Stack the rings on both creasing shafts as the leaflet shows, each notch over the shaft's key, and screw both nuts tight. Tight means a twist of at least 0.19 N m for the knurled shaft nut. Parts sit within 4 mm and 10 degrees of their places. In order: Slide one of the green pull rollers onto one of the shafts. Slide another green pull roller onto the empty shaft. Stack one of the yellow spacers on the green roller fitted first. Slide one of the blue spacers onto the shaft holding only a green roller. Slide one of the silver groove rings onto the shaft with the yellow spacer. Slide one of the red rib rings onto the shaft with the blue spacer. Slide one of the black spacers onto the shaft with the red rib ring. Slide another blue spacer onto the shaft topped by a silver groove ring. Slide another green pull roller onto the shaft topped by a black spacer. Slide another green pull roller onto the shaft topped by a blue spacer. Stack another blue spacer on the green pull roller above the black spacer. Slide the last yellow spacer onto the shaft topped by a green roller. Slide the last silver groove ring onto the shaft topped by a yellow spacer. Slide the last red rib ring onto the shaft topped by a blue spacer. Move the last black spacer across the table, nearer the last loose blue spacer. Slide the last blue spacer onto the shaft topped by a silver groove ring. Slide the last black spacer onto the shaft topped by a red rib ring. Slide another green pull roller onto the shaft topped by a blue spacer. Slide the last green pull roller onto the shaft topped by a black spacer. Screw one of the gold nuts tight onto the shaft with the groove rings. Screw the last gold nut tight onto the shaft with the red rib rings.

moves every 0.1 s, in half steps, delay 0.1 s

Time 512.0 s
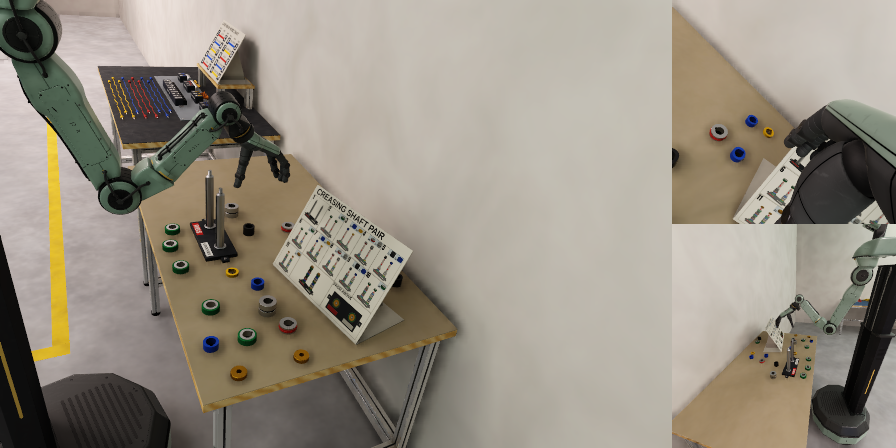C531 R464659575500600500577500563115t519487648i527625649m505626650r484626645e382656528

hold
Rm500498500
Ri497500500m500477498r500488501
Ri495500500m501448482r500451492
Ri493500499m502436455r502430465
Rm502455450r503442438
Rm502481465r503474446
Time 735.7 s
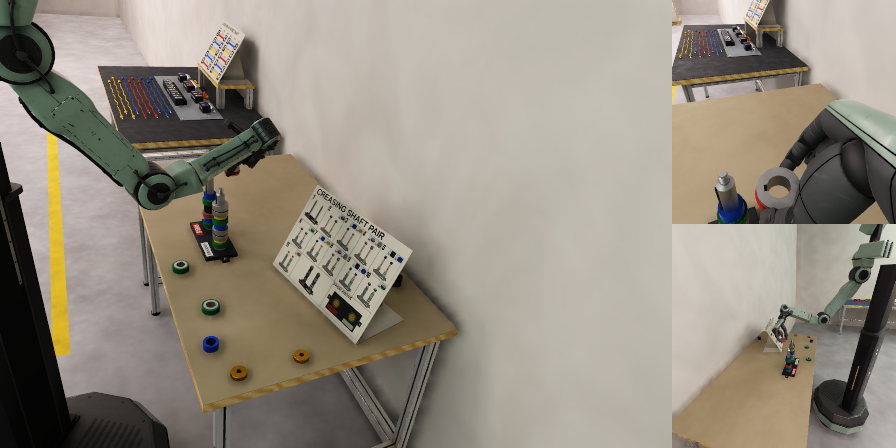C531 R437668612448585506511500599026t519524649i519586650m508553576r486551568e406642521

R469490531500474502500
R478496518500486502500
R489498505500494500500
hold
hold
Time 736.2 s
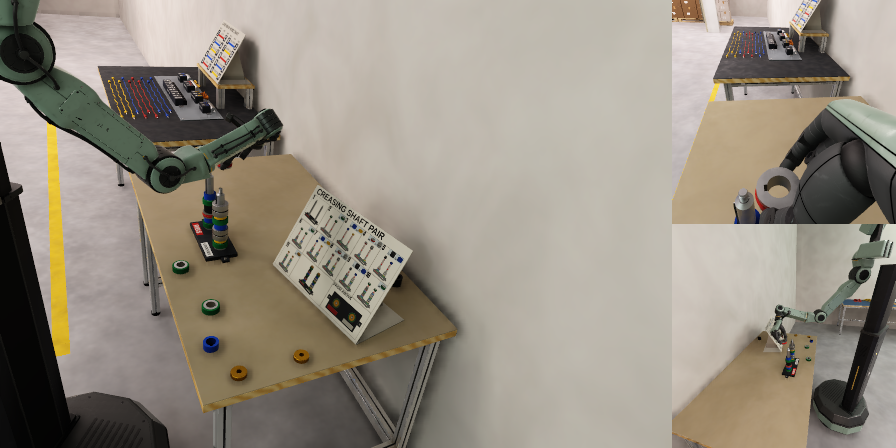C531 R432667616448585498496500600026t519524649i519586650m508553576r486551568e408637527

hold
R476504501
R450512501500502502500
R446516498
R456516497500502500500
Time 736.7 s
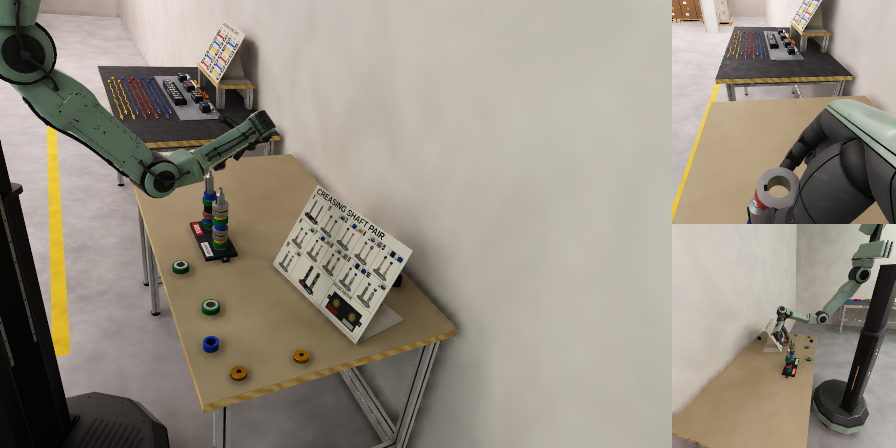C531 R424670616447585499498500600026t519524649i519586650m508553576r486551568e402642525

R474520499
R490524499
R498524500
R500522500
R500518500
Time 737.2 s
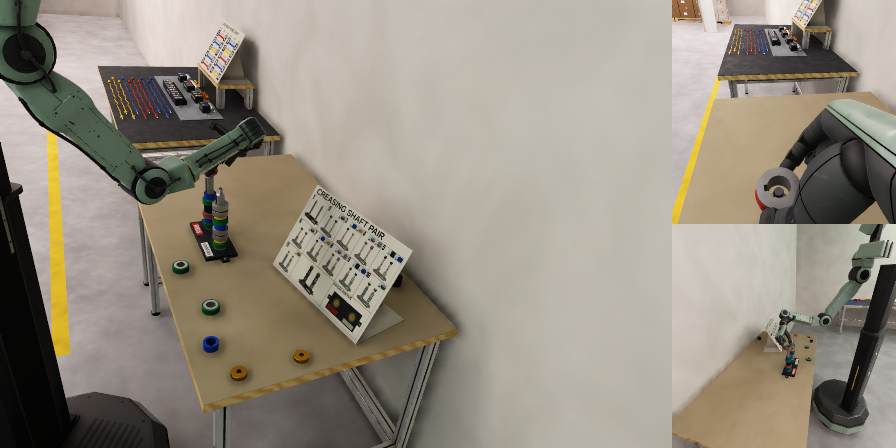C531 R420676616447585499498500600026t519524649i519586650m508553576r486551568e399644523

R498518500
R500518500
R500520498
R500526500
R500532500
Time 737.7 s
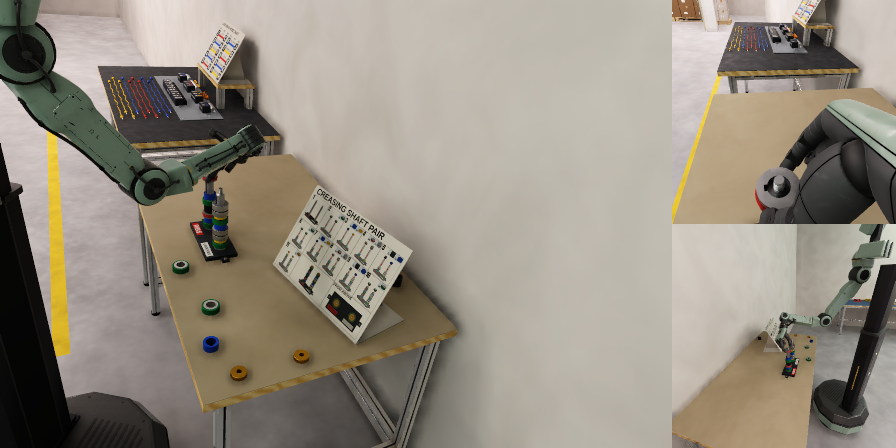C531 R420682616447585499498500600026t519524649i519586650m508553576r486551568e399645522

R498534498
R498536500
R500534500
R500528500
R500518500
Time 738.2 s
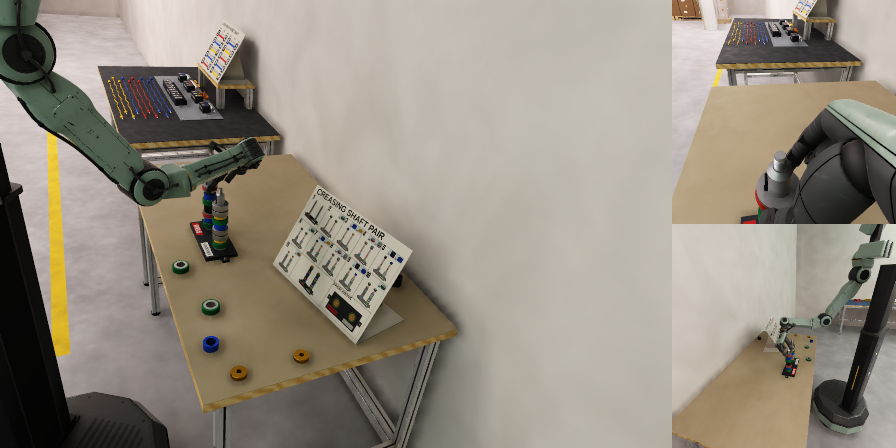C531 R420692616447585499498500600026t519524648i519586650m508553576r486551568e399645522

R500510500
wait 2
R498500500t503518497i503482496r500501500
R498498500t501506499i501494499r500501500
Rt500499500i500501500r500499500
Rr500499500
Ri500501500
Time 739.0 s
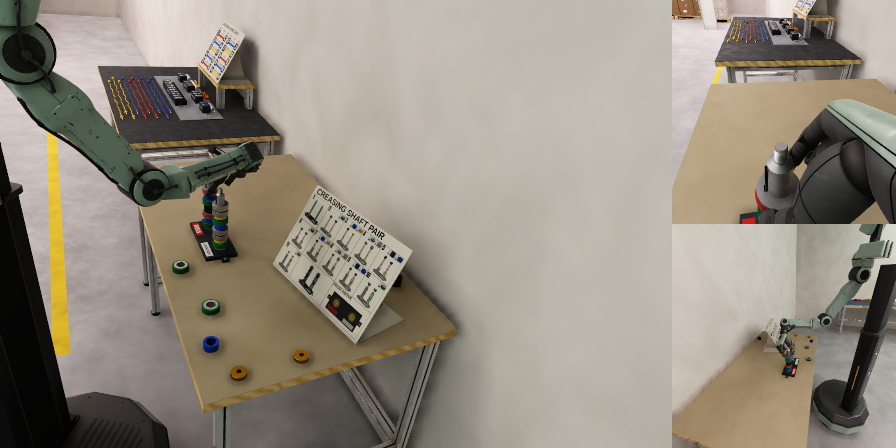C531 R420693617447585499498500600029t518522649i519587650m508553576r486551568e398645522

Rt501500500
Rt500498500i500503500
R512496499t501494500i500507500m500499504r500499503
R530488499t501492500i500508500m500500507r500499506
R555480496501502494500t501496500i500505500m500500507r500499506
R573474492501504486500m500500507r500499507
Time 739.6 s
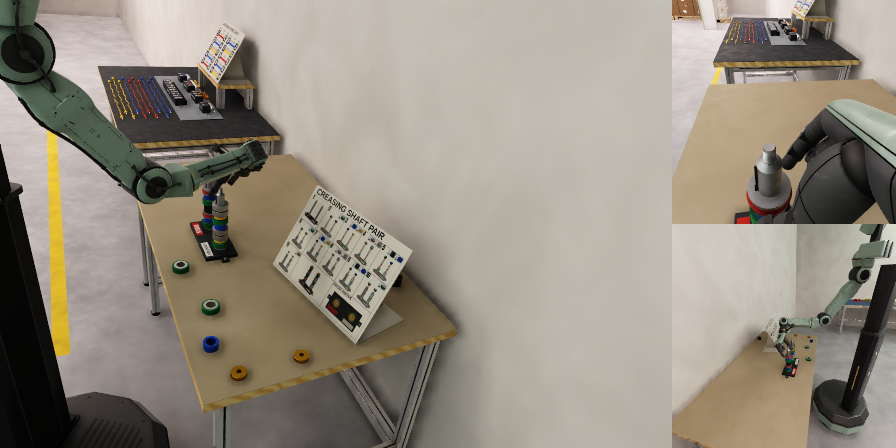C531 R426691616449586499499500600040t519515649i519596650m508553583r486549573e402643523

R584472483501506474500t500501500m500499506r500499506
R589474473498510462500t500501500m500500505
R586478467497512453500r500500502
R586478465497512449500
R588478465495512447500
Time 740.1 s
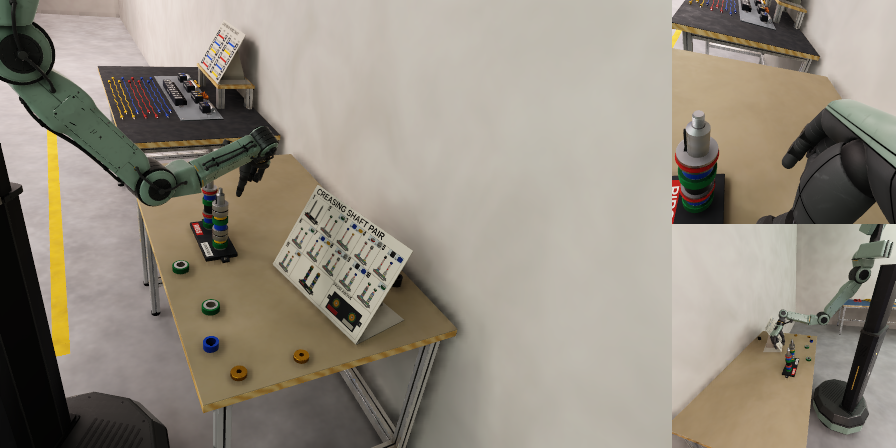C531 R452684609482598502508500600039t520516649i519596650m508553589r486549579e403644519

R590480465493512449500
R582484468493512453500
R573486473492510459500
R556488480493508467500
R540494486496506477500
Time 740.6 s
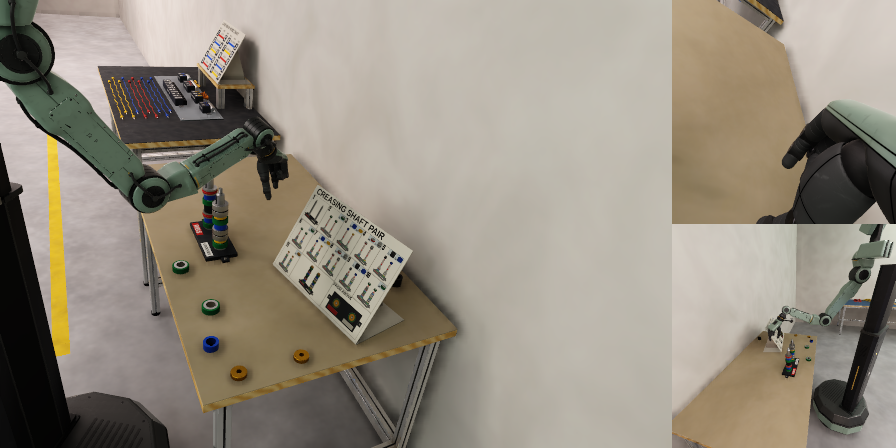C531 R475680601522598496518500598039t520516649i519596650m508553589r486549579e401647516

R523498492497504486500
hold
R500500500
hold
hold
B497500498
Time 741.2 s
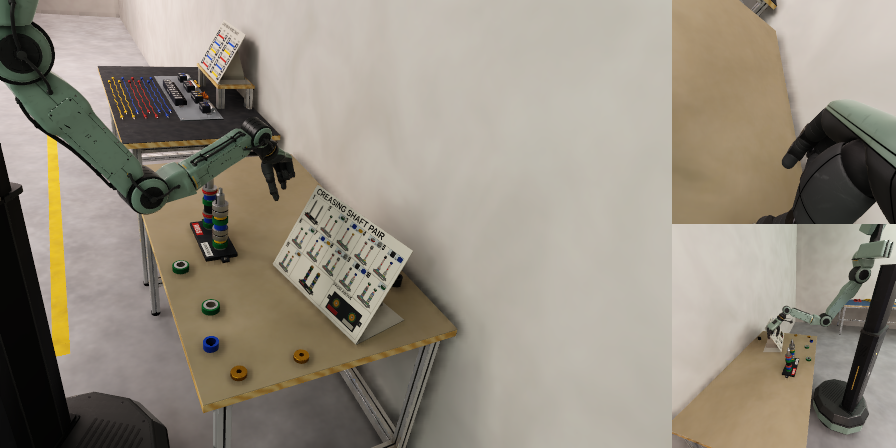C531 R478679600528596495520500598039t520516649i519596650m508553589r486549579e401647516

B490500492
B480500483
B471501475
R494496497 B462501469
B455501464
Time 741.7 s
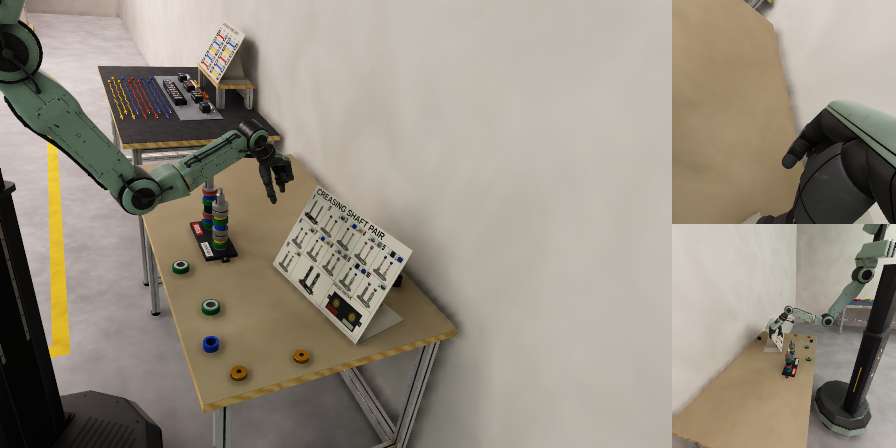C531 R476680592527596493526500596039t520516649i519596650m508553589r486549579e391647513

B449502458
R500500500 B444502452
B442502451
B442503450
B442503450
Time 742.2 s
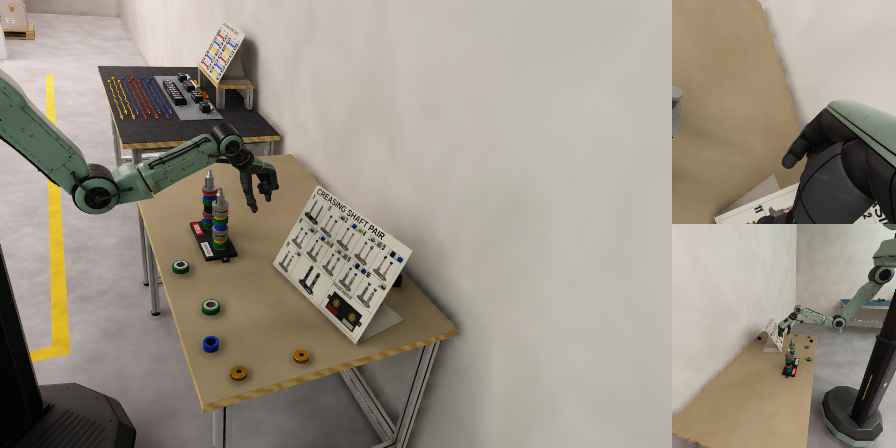C531 R463679573526596488542500591039t520516649i519596650m508553589r486549579e366647510

B445502455
B449502458
B455502461
B463501468
B471501477
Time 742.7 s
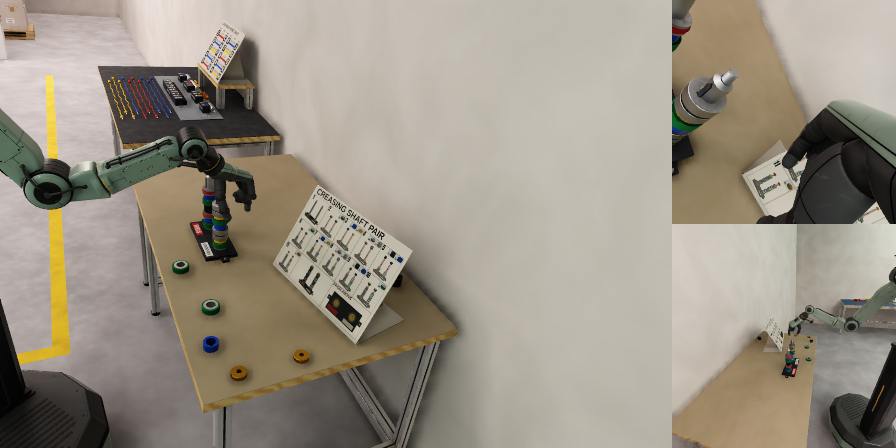C531 R449679557524596484557500582039t520516649i519596650m508553589r486549579e344647511

R504502500 B480501483
R502502502 B490500491
B499500497
B508500495
B516500488
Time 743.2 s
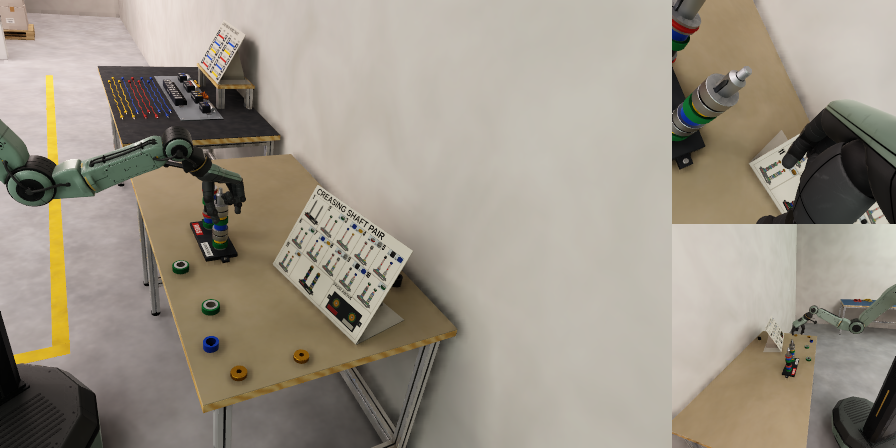C531 R445679554523596483560500580039t520516649i519596650m508553589r486549579e340647511

B522500482
B529500477
R502500496 B536499472
B542499468
B547499467
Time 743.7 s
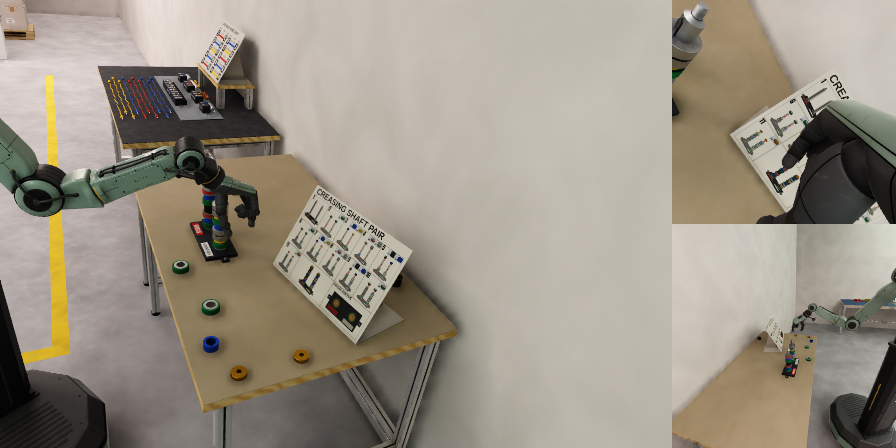C531 R462679531521596481567500575039t520516649i519596650m508553589r486549579e355647495

B552498464
B555498460
R500500496 B558498459
B561498458
B562497457
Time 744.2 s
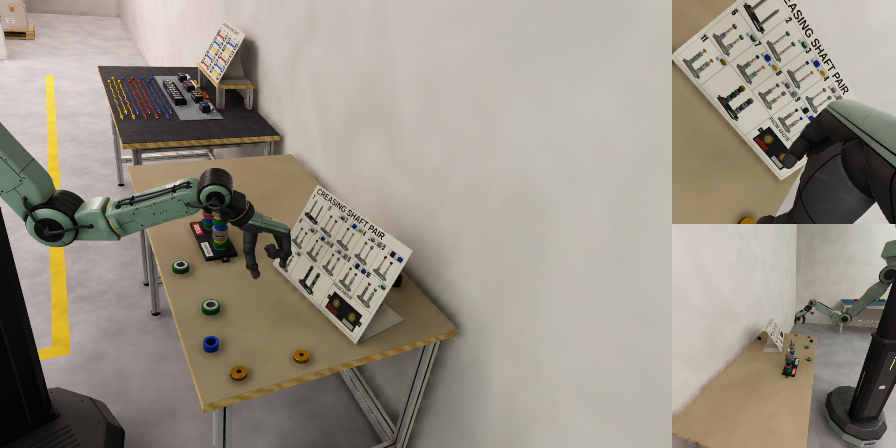C531 R488679485518596478577500564039t520516649i519596650m508553589r486549579e377647464

B562497456
B562497458
B561498459
B558498460
B554498462
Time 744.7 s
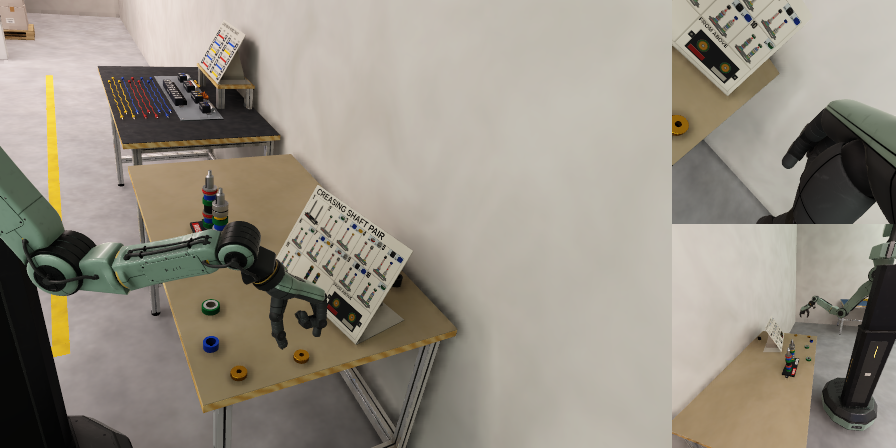C531 R509680428514596476586500551039t520516649i519596650m508553589r486549579e395647426

B551498465
B547498468
B541498472
B534499477
R497498506 B528499483
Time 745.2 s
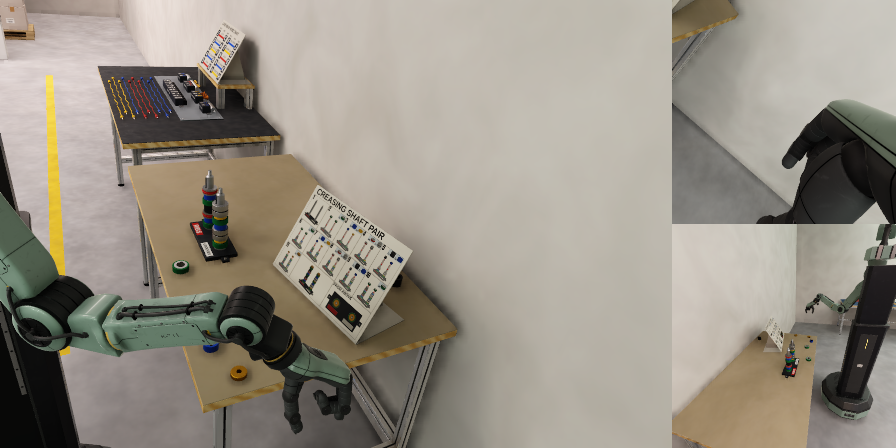C531 R518680382511596474592500539039t520516649i519596650m508553589r486549579e405647398

R499498508 B521499486
B514499491
B507499496
B503500500
B503500503
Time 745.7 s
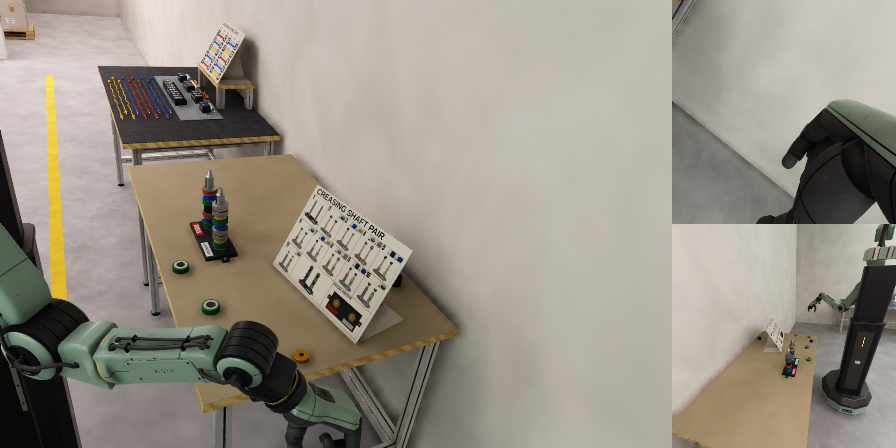C531 R520680369510596474593500536039t520516649i519596650m508553589r486549579e407647390

B507500507
B511500511
B514500514
B518500518
B521500521
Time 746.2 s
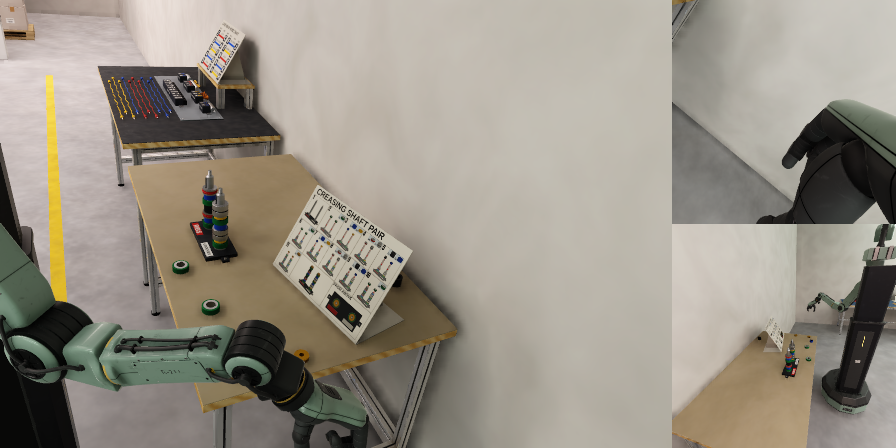C531 R524680370511596474592500539039t520516649i519596650m508553589r486549579e411647386

R500500502 B524500525
B528500528
B531501531
B534501534
B537501535
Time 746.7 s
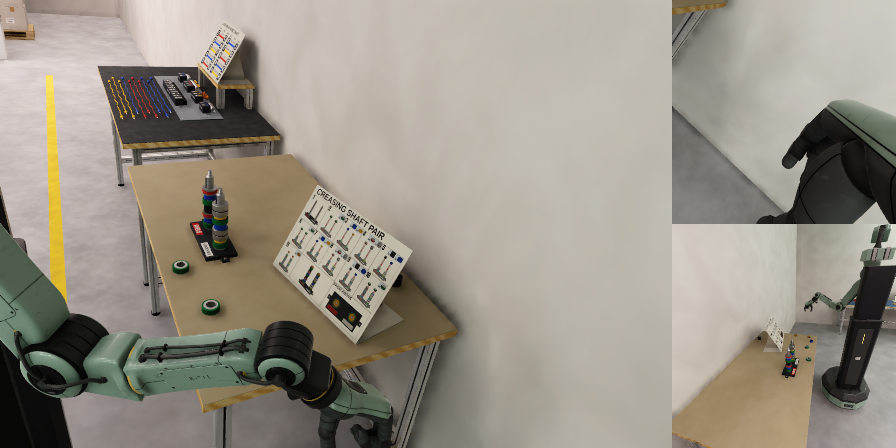C531 R535680376514596475588500548039t520516649i519596650m508553589r486549579e422647380

B540501538
R500500500 B543502542
B546502545
R502500500 B548502546
R502500500 B550502547
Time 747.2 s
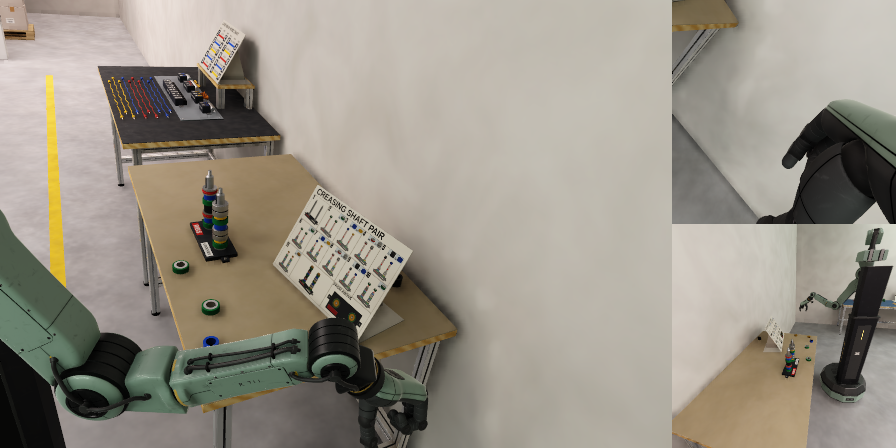C531 R552679385517596478579500561039t520516649i519596650m508553589r486549579e440647371

B552503550
B554503552
B556503553
B559503554
B561503556
